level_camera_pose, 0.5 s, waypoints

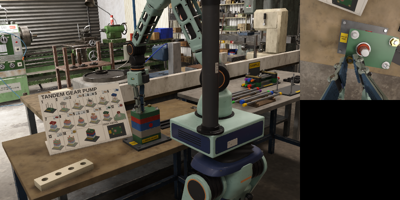R -68 417 1324, 0 100 0, 50 0 87, 16. Base. Camera 608, -1 27 96, 100 5 0
R483604581500600500550500587016 B500500500

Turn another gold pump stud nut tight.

R483604581500600500522500597032
